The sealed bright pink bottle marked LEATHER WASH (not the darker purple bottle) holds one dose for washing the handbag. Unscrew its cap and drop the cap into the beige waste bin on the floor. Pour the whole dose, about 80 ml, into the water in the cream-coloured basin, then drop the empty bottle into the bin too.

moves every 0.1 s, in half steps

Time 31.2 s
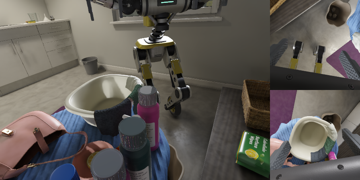C529 R468509420500600500597500523110e420468472 L567506404500600500403500477110e617463455

hold
R500504500 L500504500
R500516500e500516500 L500516500e500516500
R500532500e500532500 L500532500e500534500
R500544500e500544500 L500546500e501544498
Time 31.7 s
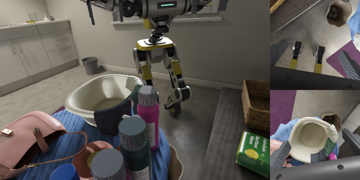C529 R468514420500600500597500523110e420472471 L567511404500600500403500477110e617466454

R500550500e498546499 L500550500e503544500
R500548500e498544499 L500548500e503542500
R500540500e500540500 L500540500e500540500
R500538500e500540500 L500538500e500540500
R500538500e500538500 L500538500e500538500
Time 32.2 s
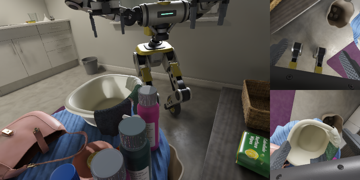C529 R468526419500600500597500523110e420484471 L567523404500600500403500477110e618478454

R500536500e500536500 L500536500e500536500
R500534500e500536500 L500534500e499536502
R500530500e502534501 L500528500e497536500
R500518500e503522502 L500518500e496526502
hold
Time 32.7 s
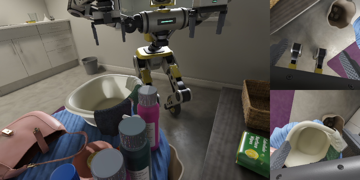C529 R468534420500600500597500523110e420493472 L567531404500600500403500477110e617488455

hold
hold
hold
R500502500
R506508489499502494500
R516522470498504483500 L500500500500504500500
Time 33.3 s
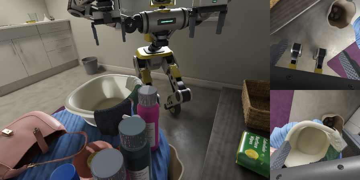C529 R469534419502600499598498522110e420493471 L567531404500600500403500477110e617488455

R529536447496510469500 L500500500500506500500
R539546427493516457500 L500500500500508500500
R544546420491520450500 L500502500500508500500
R543540425491524447500 L500502500500508500500
R540530432491526447500 L500500500500510500500
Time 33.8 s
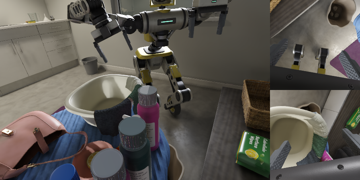C529 R479545400540591490592461508110e419502466 L567531404500600500401500484110e617488454

R536524437489528449500 L500500500500510500500
R533518442489532449500 L500500500500510500500
R530512445489534449500 L500500500500510500500
R528508451491536450500 L500500500500510500500
R526502457491536450500 L500500500500508500500
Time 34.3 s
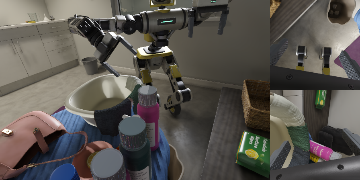C529 R487550386569565469566426492110e416516467 L567531404500600500400500493110e618489454

R524496460493538451500 L500500500500508500500
R521494463495538451500 L500500500500510500500
R518492471496536454500 L500500500500508500500
R513492477497532462500 L500500500500508500500
R512488481497526468500 L500500500500508500500
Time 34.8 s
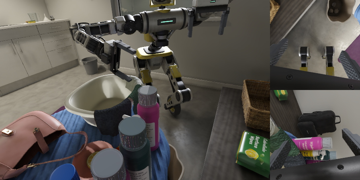C529 R493548375574527438518404480110e415525470 L567531404500600500400500502110e618489454

R508490483501526470500 L500500500500506500500
R505492487501526470500 L500500500500508500500
R510488487500528464500 L500500500500510500500
R511484486502534456500 L500500500500508500500
R514482485504538450500 L500500500500508500500
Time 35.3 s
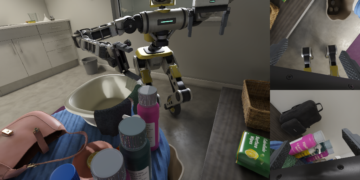C529 R496545371559504419479404480110e416536470 L567531404500600500400500510110e618489454

R513484487503538447500 L500500500500510500500
R511488486501536447500 L500500500500510500500
R511494486501536447500 L500500500500510500500
R511500486502536448500 L500502500500510500500
R512504484502536448500 L500502500500508500500
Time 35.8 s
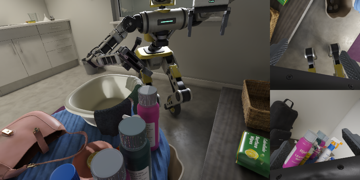C529 R499543368524484404430428494110e433567466 L567531404500600500402500519110e618490454

R513512480501536450500 L500500500500508500500
R513518477501536450500 L500500500500510500500
R515528474503538451500 L500500500500510500500
R519536469503540451500 L500500500500510500500
R523544464505540451500 L500500500500508500500
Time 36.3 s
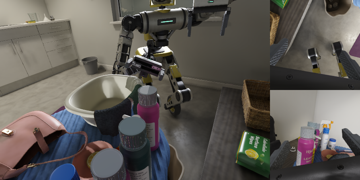C529 R503549361480484403408468524110e471589462 L567531404500600500404500528110e618490453

R525554458507540452500 L500500500500508500500
R528564451508540458500 L500500500500510500500
R531570448510536465500 L501500498500510500500
R527564453511530473500 L501500498500508500500
R518554461509522482500 L500500500500506500500
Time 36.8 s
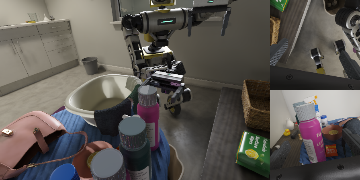C529 R511565348445505417417499555110e503582451 L567531404500600500407500536110e618491453

R509540469507512491500 L499500502500506500500
R504528475507506495500
R501518486504504498500 L500500500500502500500
hold
hold
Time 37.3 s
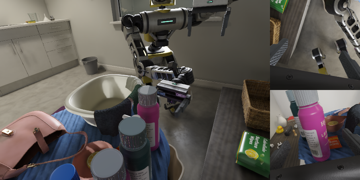C529 R512572342439511421421500561110e508577446 L567531404500600500408500539110e618491453

hold
R498500496501500498494
R486502479
R471504459502498501492
R458508447
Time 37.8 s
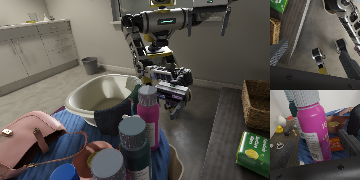C529 R509572338440512421421500561096e506575443 L567531404500600500408500539110e618491453

R454510441500500500492
R461508449
R473504463500498500496
R484502478
R493502489
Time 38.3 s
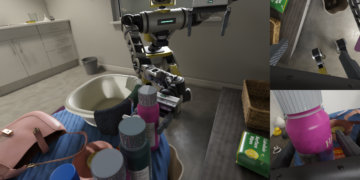C529 R500574326440512421420500560084e503568435 L567531404500600500408500539110e618491453

hold
hold
R500500500500500500492
hold
R498500499500500500492
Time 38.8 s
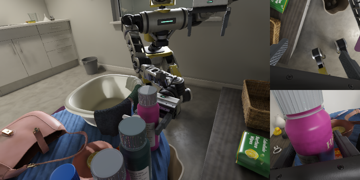C529 R499574325440512421420500560076e503568435 L567531404500600500408500539110e618491453

hold
R500500500500500500492
hold
R500500500500500500492
hold
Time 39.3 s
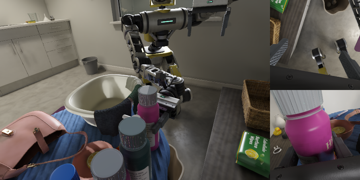C529 R499574325440512421420500560059e503568435 L567531404500600500408500539110e618491453

hold
hold
R505482507500500500492 L492498497
R515464514500496500500 L485498490500502500493
R533454523498488499500 L474496487
R550456537498480499500 L468496483500502500491
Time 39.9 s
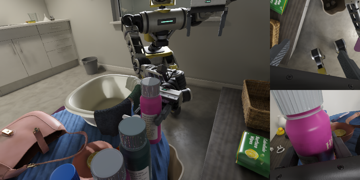C529 R503568328444512418418500557058e503571438 L564530402500600500408500540103e614491452

R571468555498468499500 L465496483500502500500
R587484571496458499500 L465498483500504500495
R592498580496454499500 L465500480500504500500
R589508585497454500500 L465502480500504500496
R585512589497454500500e447542558 L465506480500504500500
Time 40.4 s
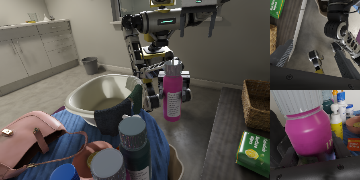C529 R526565348479511403402502522058e499586456 L554530397500600500410500543090e601492449

R580516596497454500500e437534552 L466508481500504500495
R572518599500456500500 L468514483500506500500
R565514602500458500500 L471518485498506499497
R550510592500466503500 L479522488498504499500
R532504579500474503500 L488522493500504500500
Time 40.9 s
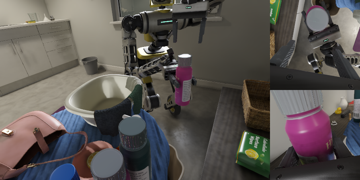C529 R544569375517511402402501483058e484593470 L546534392501600500412500547082e589495447

R520502559502482501500 L495518496500504500500
R512500540502490501500 L497512498
R505500519 L500506500
L500502500
R501500498 L500500500
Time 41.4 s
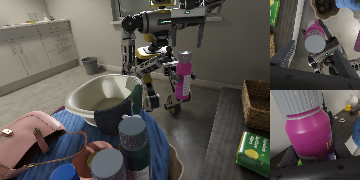C529 R547569384526512404404500474058e480594474 L545537392501600500413500549082e589497447

hold
hold
hold
L501524498500500500494
L503546500
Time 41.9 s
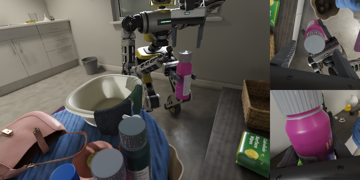C529 R548569384526512404403500474058e480594474 L545539392501600500413500549076e590497447

L503550500500500503497
L500540500
L500528500500500500500
L501514498
hold
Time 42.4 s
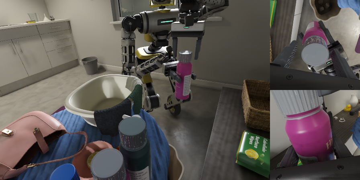C529 R548569384526512404403500474058e480594474 L546549392500600500413500549073e593502445

L500500500
L499500502500500500492
hold
L500500500500500500492
hold
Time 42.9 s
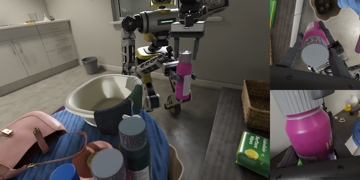C529 R548569384526512404403500474058e480594474 L546549392500600500413500549059e593502445

L500500500500500500492
hold
L500500500500500500492
hold
hold
hold
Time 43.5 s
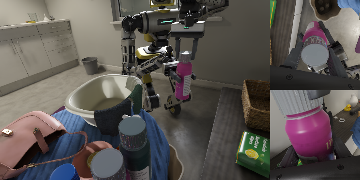C529 R548569384526512404403500474058e480594474 L546549392500600500413500549049e593502445

L500500500500488500500
L500500500500472500500
L500500500500452500500e499490502
L501500498500434500500
L500500500500420500500
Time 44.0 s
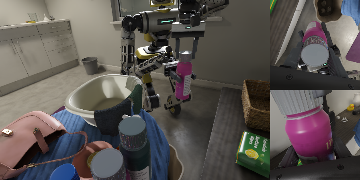C529 R548569384529512405404500471058e478593473 L546549392500600500402500522049e593500445

L500500500500410500500
L500498500500402500500
L502500501501398498500
L500500500500398500500
L500500500502398501500
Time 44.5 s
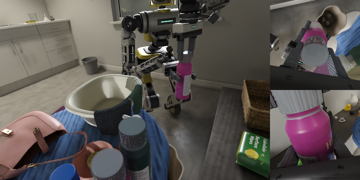C529 R548569384526512404403500474058e480594474 L546549392500600500424500435049e593499446

L500498500502396501500
L500498500501396498500e492488507
L499498502500396500500
R499500502498500499500 L499500502500396500500
L502500501502398501500
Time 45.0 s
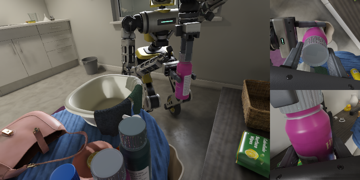C529 R548569384526512404404500474058e480594474 L546548392500600500512500401049e592496447

L500498500502398501500
R500498500 L500498500502396501500
L500498500500396500500
L500498500500396500500e495486506
R500500500500500497500 L500498500500396500500
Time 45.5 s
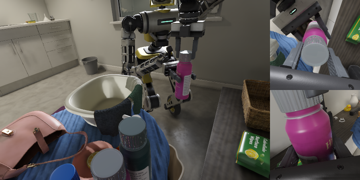C529 R548569384526512404404500474058e480594474 L546548392501600500590500455049e591494448

L500498500499398502500
L500498500499398502500
L500498500499396502500
L498498499499396502500
L498498499499396502500
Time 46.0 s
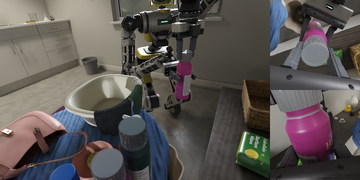C529 R548569384526511404404500474058e480594474 L546548392501600501587499550049e589491449

L498498499499396502500e491486508
L500498500499398502500
L501498498499398502500e502496501
R500498500 L501496498500396500500
L500498500501398498500e501504498
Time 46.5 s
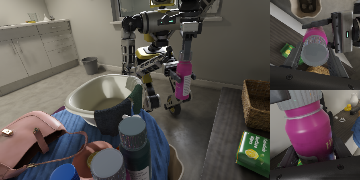C529 R548569384526512404404501474058e480594474 L546548392499600501506499600049e588489450

L500496500500410500500
L502496501500424500500
L500492500500442500500
L500492500500460500500
L500494500500480500500
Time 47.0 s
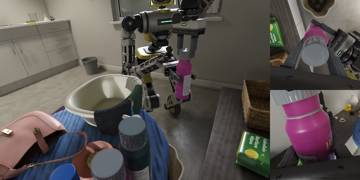C529 R548569384526512404404501474058e480594474 L546546392500600500444499583049e587488451

hold
hold
L500500500500500500500
L500498500
R500500500 L500488500
L499476502
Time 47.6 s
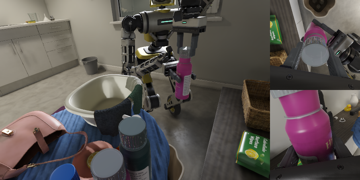C529 R548569384526511404404501474058e480594474 L546544392500600500442500581049e587488451

L499464502
R496498499 L504454501
R479492494505502491500 L522446502501502498500
R459484488508506481500 L543452500500502497500
R436476481512512469500 L562492495496504499500
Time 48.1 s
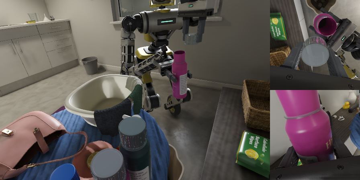C529 R541566382524513404403512477058e478594474 L552532392501600499443501582049e588484453

R420470476515514461500e491500505 L568540487491508505500
R416468475516514457500 L542580479486510512500
R418468479517514455500 L506604477483508515500
R422470482517514455500 L484610475482508516500
R427470486517514455500 L476608476481508518500
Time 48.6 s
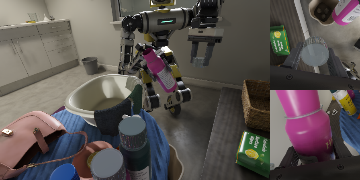C529 R519558377519520404416554495058e474593474 L557557386488598486449506586049e605487451

R426474491517514455500e504500495 L466606479481506518500
R430480496516514457500e508502499 L460606479482504519500
R440486499514514463500 L458604480484504518500
R453488499511512470500 L455604480484506518500
R464492500507510478500 L452602483484506518500
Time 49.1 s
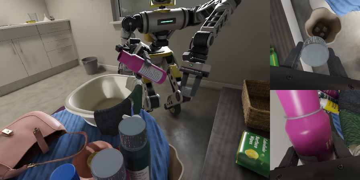C529 R502553376515526405440579512058e475593472 L546587380470591472452511587049e605503445

R476496502505506487500 L454602484485504516500
R487498500502504494500 L451602487486504515500
R496498499 L450602489486504515500
R500498500501500498500 L451602492486502515500
L451600495486502515500
